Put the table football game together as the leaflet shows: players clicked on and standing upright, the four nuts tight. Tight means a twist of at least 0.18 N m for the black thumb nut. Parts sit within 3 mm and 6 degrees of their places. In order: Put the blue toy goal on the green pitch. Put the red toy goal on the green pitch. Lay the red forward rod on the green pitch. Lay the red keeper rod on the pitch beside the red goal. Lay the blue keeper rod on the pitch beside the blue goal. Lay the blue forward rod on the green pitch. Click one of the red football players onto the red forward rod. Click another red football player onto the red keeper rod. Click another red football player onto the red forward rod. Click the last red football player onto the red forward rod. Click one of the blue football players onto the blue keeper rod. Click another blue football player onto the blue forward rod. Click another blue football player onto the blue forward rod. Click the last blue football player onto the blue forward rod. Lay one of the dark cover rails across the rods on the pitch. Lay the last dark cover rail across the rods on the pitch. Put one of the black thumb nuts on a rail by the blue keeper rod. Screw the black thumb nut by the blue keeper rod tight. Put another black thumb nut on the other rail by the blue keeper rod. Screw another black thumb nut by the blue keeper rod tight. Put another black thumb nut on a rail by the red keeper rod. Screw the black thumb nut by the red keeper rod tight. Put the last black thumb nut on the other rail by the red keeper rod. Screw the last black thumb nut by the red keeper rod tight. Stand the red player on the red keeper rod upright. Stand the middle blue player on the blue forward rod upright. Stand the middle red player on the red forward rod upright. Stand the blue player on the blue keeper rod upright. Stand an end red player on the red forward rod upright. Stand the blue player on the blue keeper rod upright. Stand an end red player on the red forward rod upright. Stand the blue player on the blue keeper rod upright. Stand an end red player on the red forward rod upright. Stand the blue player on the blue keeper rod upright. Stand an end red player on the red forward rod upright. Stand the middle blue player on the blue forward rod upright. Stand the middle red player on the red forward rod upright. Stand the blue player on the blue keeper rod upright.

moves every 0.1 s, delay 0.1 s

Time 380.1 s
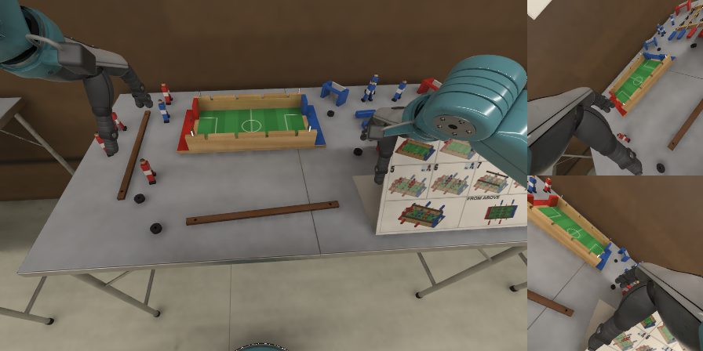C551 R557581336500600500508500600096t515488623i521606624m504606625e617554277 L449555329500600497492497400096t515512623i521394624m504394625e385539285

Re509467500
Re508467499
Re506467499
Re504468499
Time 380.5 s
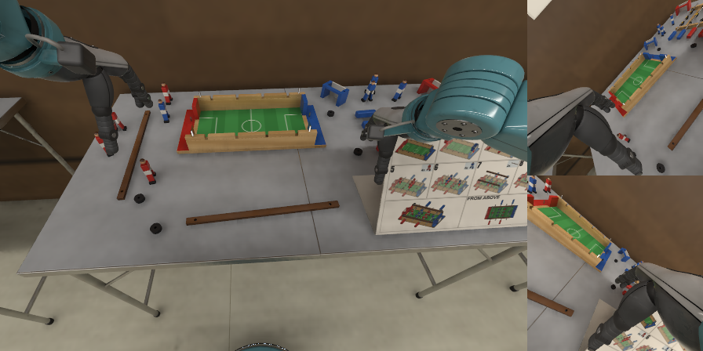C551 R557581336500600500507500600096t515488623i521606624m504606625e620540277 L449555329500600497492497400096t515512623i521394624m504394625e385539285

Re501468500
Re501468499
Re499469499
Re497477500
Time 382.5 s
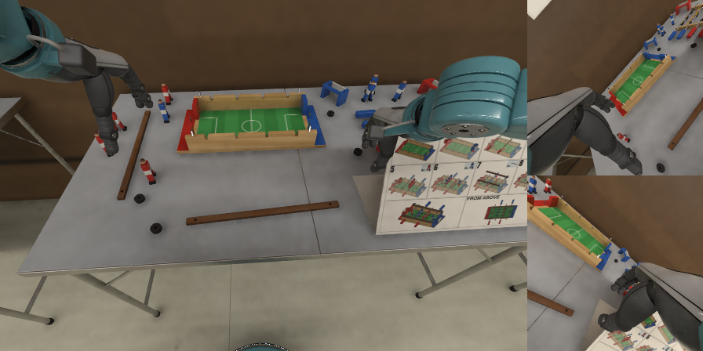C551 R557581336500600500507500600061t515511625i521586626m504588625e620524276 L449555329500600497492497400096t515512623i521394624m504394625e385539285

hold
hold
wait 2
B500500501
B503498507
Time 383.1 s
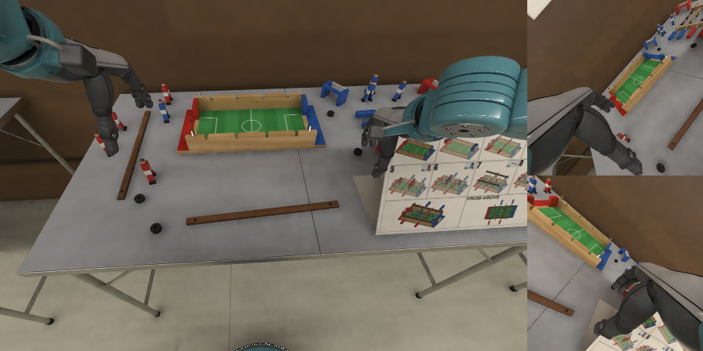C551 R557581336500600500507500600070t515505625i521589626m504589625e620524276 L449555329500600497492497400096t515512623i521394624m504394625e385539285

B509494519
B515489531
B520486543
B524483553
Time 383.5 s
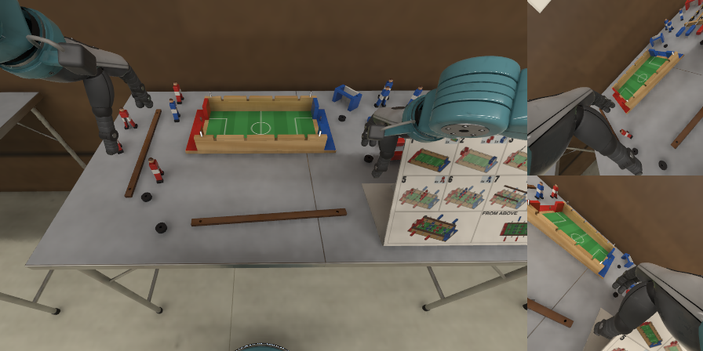C551 R557581336500600500507500600070t515505625i521589626m504589625e620524276 L449555329500600497492497400096t515512623i521394624m504394625e384539285

B528481561
B531479567
B534478572
B535477574
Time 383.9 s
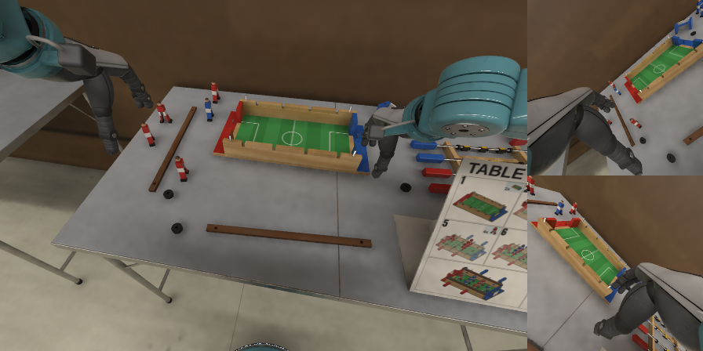C551 R557581336500600500507500600070t515505625i521589626m504589625e620524276 L449555329500600497492497400096t515512623i521394624m504394625e384539285

R500500500 B535478574
B534478573
B532479569
B528481562
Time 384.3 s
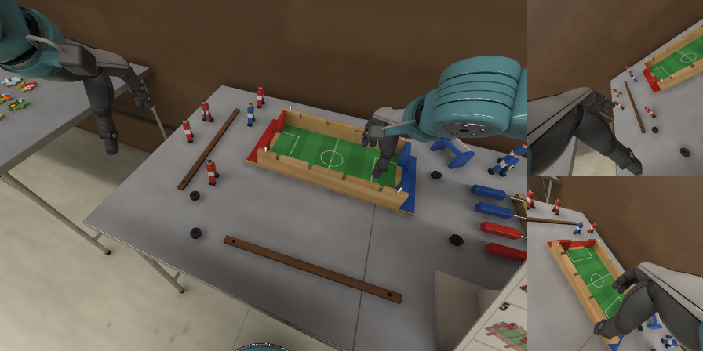C551 R557581336500600500507500600070t515505625i521589626m504589625e620524276 L449555329500600497492497400096t515512623i521394624m504394625e384539284

B525484554
B521486545
B515489534
B509493522
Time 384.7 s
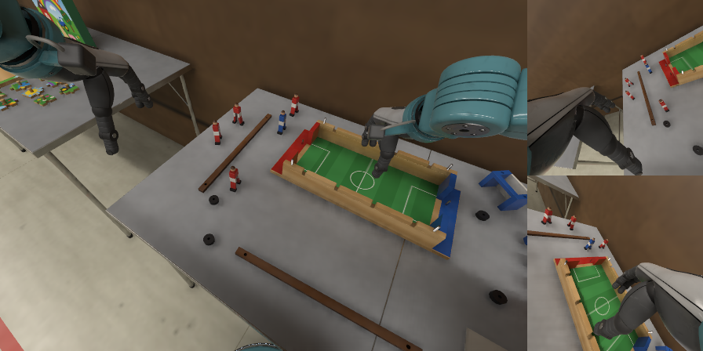C551 R557581336500600500507500600070t515505625i521589626m504589625e620524274 L449555329500600497492497400096t515512623i521394624m504394625e385539285

B504497510
hold
hold
hold
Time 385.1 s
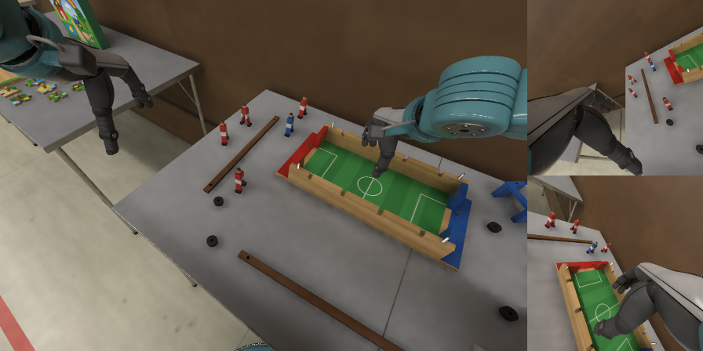C551 R557581336500600500507500600070t515505625i521589626m504589625e620524276 L449555329500600497492497400096t515512623i521394624m504394625e385539285

hold
hold
R511503500500504500500
R525506501500509500500
R539510502500514500500
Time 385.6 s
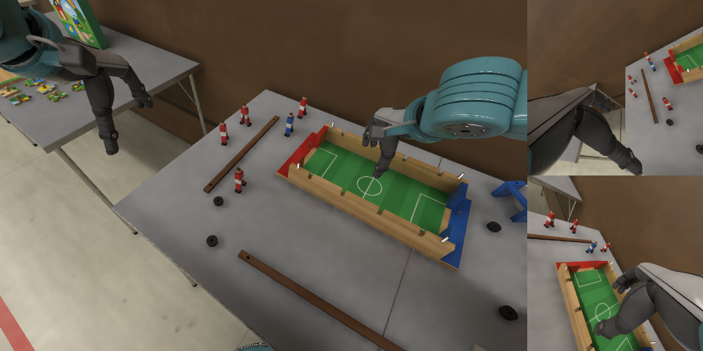C551 R560582336500600500511500599070t515505625i521589626m504589625e622525274 L449555329500600497492497400096t515512623i521394624m504394625e385539285

R549513502500518500500
R554514502500520500500e514506479
R556514502500521500500
R556514502500521500500
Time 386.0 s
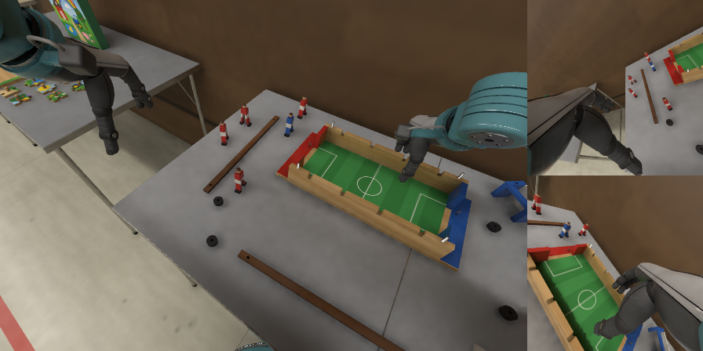C551 R584589338499600500540500592070t515505625i521589626m504589625e628529266 L449556329500600497492497400096t515512623i521394624m504394625e385539285

R556515502500521499500
R556514503500520499500
R556514502500520500500
R556514502500521500500e504503492
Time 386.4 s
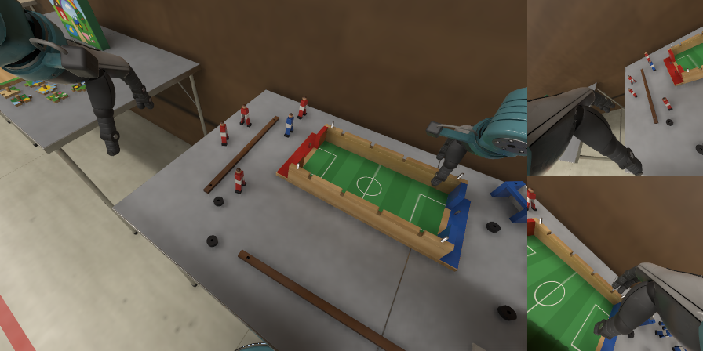C551 R608595339499600500566501575070t515505625i521589626m504589625e632533259 L449556329500600497492497400096t515512623i521394624m504394625e385539285

R557514502500521499500e502503496
R556514503500521499500e501503498
R556515502500521499500e499504502
R556514502500520499500e497504507
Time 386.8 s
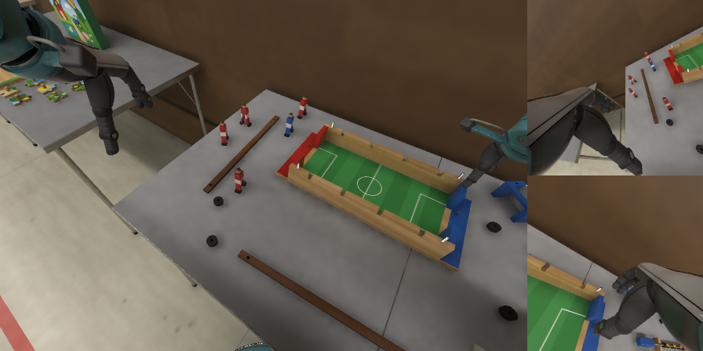C551 R629600339500600500584501555070t515505625i521589626m504589625e632533258 L449555329500600497492497400096t515512623i521394624m504394625e385539285

R556514502500520499500
R555514503501520499500
R554514503501520500500
R549513502500518500500
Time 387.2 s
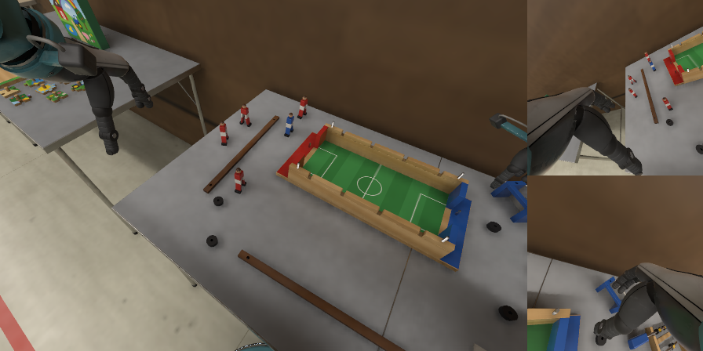C551 R656607340499600500597501524070t515505625i521589626m504589625e629537264 L449555329500600497492497400096t515512623i521394624m504394625e385539285

R542511502500516499500
R531508502501512499500
R521505502501508499500
R511503501500504499500
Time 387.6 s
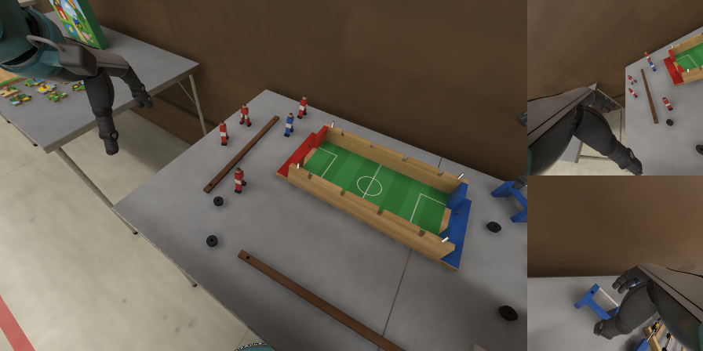C551 R669610341499600500600501506070t515505625i521589626m504589625e623541272 L449555329500600497492497400096t515512623i521394624m504394625e385539285

hold
hold
hold
hold
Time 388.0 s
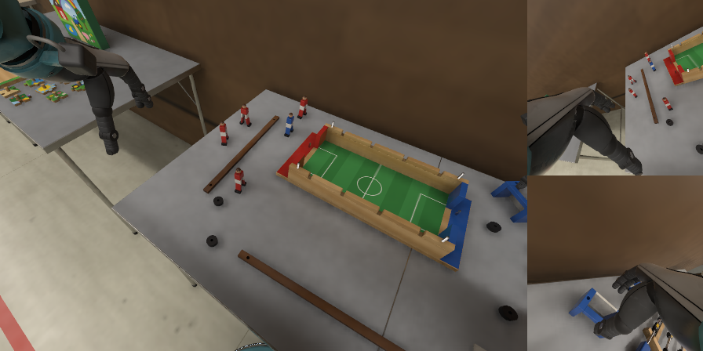C551 R671610341500600500600500504070t515505625i521589626m504589625e623542273 L449555329500600497492497400096t515512623i521394624m504394625e385539285

R500511498
R500522496
R500525497
R500520499
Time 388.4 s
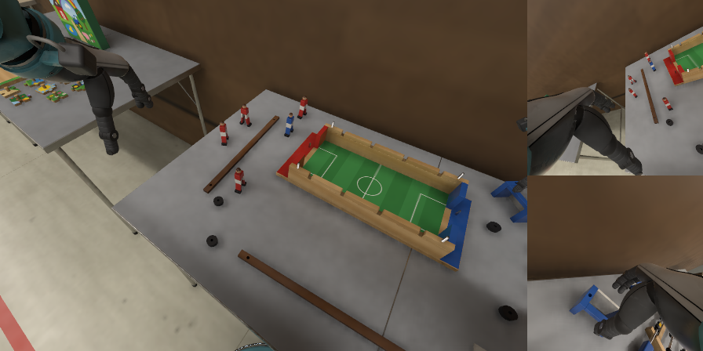C551 R671616340500600500600500504070t515505625i521589626m504589625e622545273 L449555329500600497492497400096t515512623i521394624m504394625e385539285

R500511500
R500504500
hold
hold
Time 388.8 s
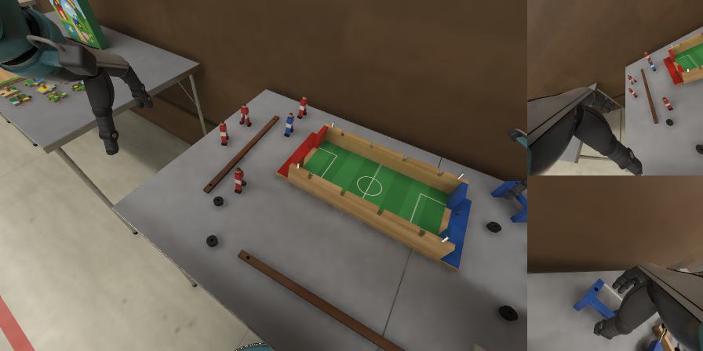C551 R671621340500600500600500504070t515505625i521589626m504589625e621547274 L449555329500600497492497400096t515512623i521394624m504394625e385539285

hold
Rt500504499i500497499m500495500
hold
Rt500505500i500496500m500495500
Rt500506500i500494500m500495500
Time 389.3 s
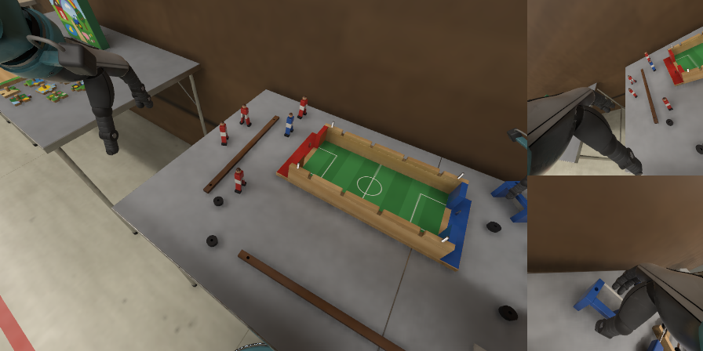C551 R671621340500600500600500504062t516509624i521586625m504584625e621547274 L449555329500600497492497400096t515512623i521394624m504394625e385539285

Ri500494500m500495500
Rt499504500i500495500m500495500
Rt499504500i500495500m500495500
Rt500504500i500495500m500495500
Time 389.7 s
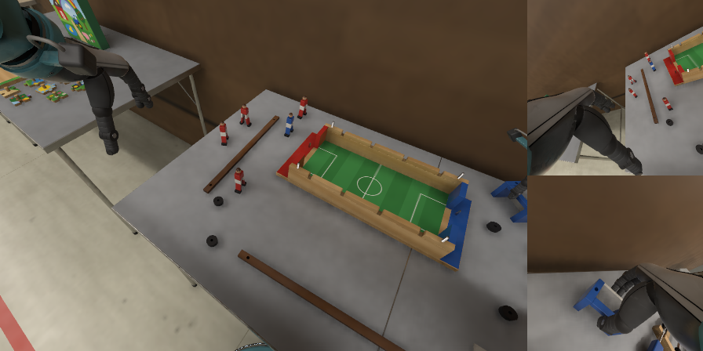C551 R671620340500600500600500504049t515514624i521579625m504578625e621547274 L449555329500600497492497400096t515512623i521394624m504394625e385539285

Rt500504500i500495500m500495500
Rt500499500i500495500m499500500
Rt500504500i500498500m500499500
Rt501512499i500495499m500497499
Rt502520496i500491498m500494498
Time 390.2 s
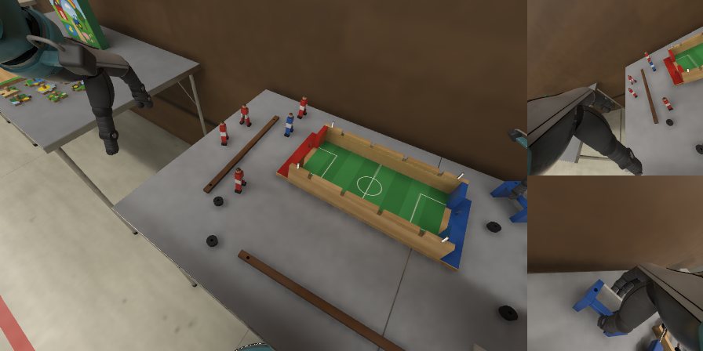C551 R671620340500600500600500504045t515516624i521575625m504576625e621547274 L449555329500600497492497400096t515512623i521394624m504394625e385539285

Rt502520496i500489498m500494498
R498494499500501500500t501520496i500487497m500492498e503492498
R494484497500502500500
R485476493500506500500
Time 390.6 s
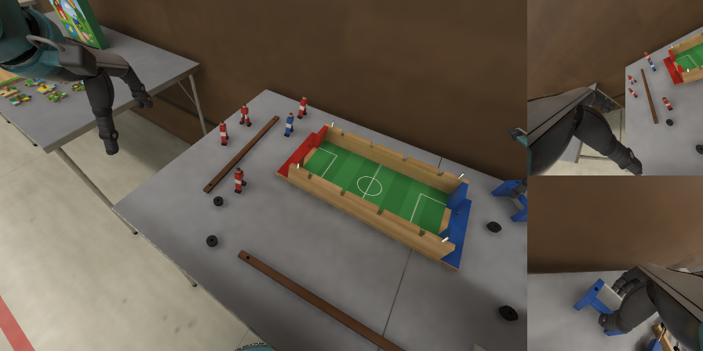C551 R670617339500600500600500503043t515517624i521575625m504575625e622544273 L449555329500600497492497400096t515512623i521394624m504394625e385539285

R472473488500512500500i499487498
R462474484500516500500
R457477482500519500500
R455479481500520501500e503487497
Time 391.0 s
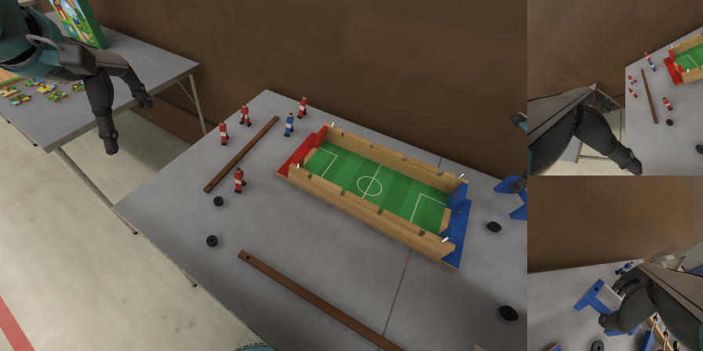C551 R653606332501600501598499478043t515517624i521575625m504575625e627537267 L449555329500600497492497400096t515512623i521394624m504394625e385539285

R453480481499520501500
R453484480499520501500
R453491480499520501500
R459502483499518501500
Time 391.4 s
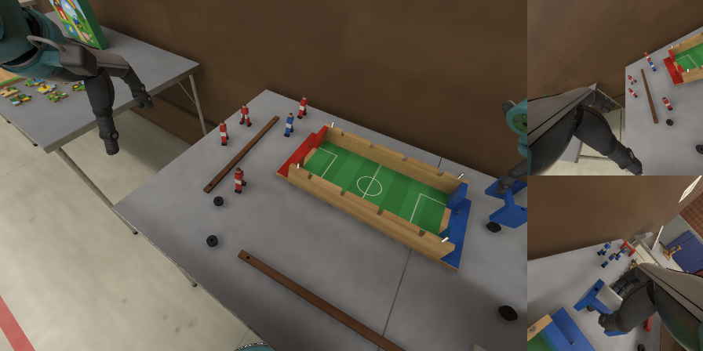C551 R634600324501600501587500452043t515517624i521575625m504575625e627535267 L449555329500600497492497400096t515512623i521394624m504394625e385539285

R468516487499513501500
R479525492499509501500
R489525496
R495517499499502500500
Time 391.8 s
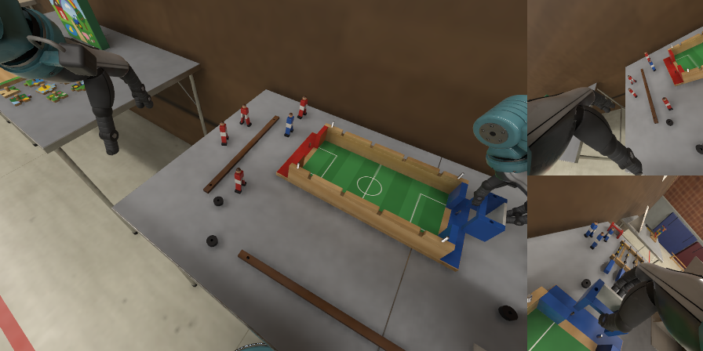C551 R626610321500600500582500442043t515517624i521575625m504575625e625539270 L449555329500600497492497400096t515512623i521394624m504394625e385539285

R499508499
R500502500
hold
hold
hold
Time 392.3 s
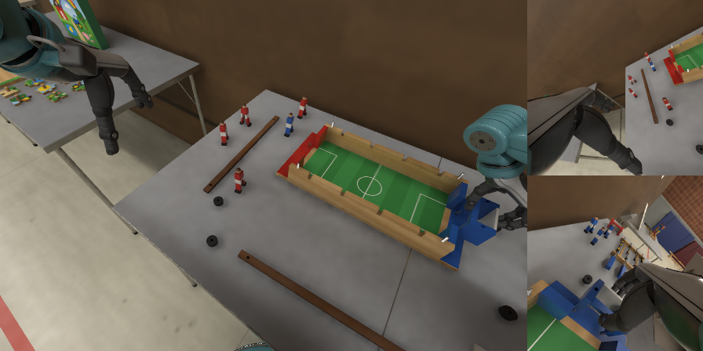C551 R626611321501600500581499442043t515517624i521575625m504575625e625540270 L449555329500600497492497400096t515512623i521394624m504394625e385539285

R499501500501499500500
R498501501502498500500
R498501501
R498501502
R497501502
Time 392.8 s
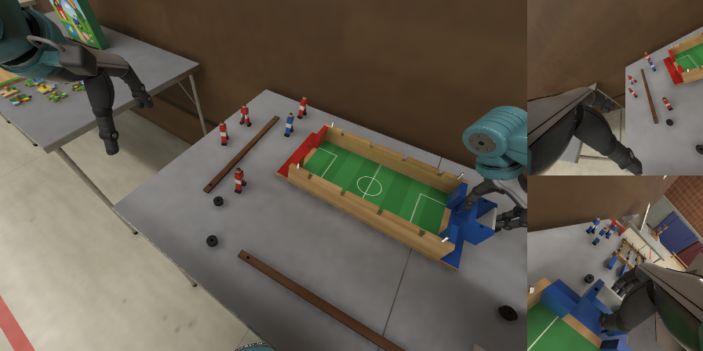C551 R625611321501600502582500443043t515517624i521575625m504575625e625540270 L449555329500600497492497400096t515512623i521394624m504394625e385539285

R496500503
R495499503
R494500504e496497506
R495500504
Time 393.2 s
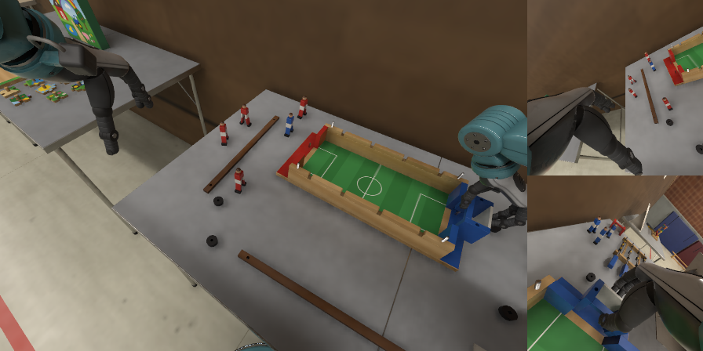C551 R623612323500600502582501443043t515517624i521575625m504575625e624540272 L449555329500600497492497400096t515512623i521394624m504394625e385539285

R496500503
R497500502
hold
hold
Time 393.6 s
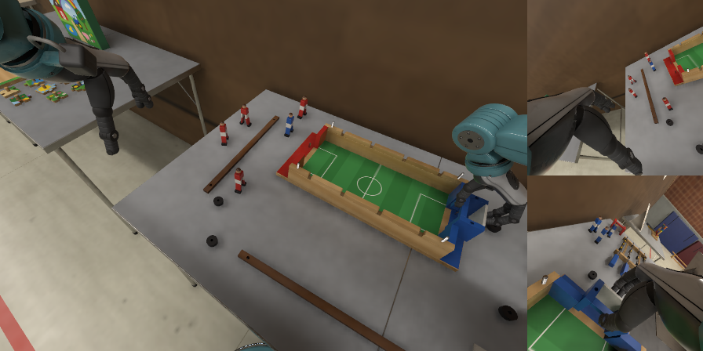C551 R622612324501600502582500443043t515517624i521575625m504575625e623540273 L449555329500600497492497400096t515512623i521394624m504394625e385539285

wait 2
R499501500t500520496
hold
R499502500
R500503500
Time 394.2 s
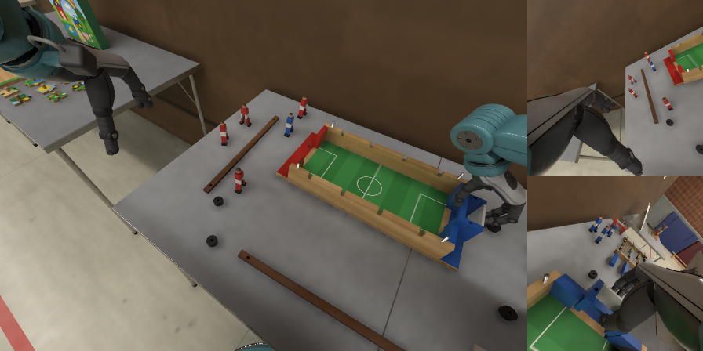C551 R622612324501600502582500443043t515517624i521575625m504575625e623540273 L449555329500600497492497400096t515512623i521394624m504394625e385539285

R500505500
R500506500
R500500500
hold
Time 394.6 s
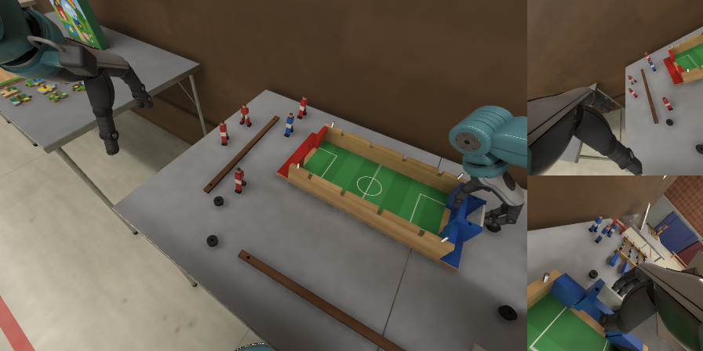C551 R622612324501600502582500443043t514518624i521575625m504575625e623540274 L449555329500600497492497400096t515512623i521394624m504394625e385539285

hold
hold
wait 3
R500498500
R500495500
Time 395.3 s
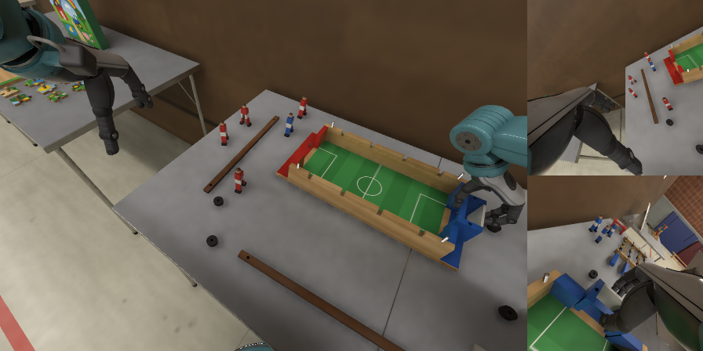C551 R622612323501600502582500443043t514518624i521575625m504575625e623540273 L449555329500600497492497400096t515512623i521394624m504394625e385539285

R500495500
hold
R500499500499500499500
hold
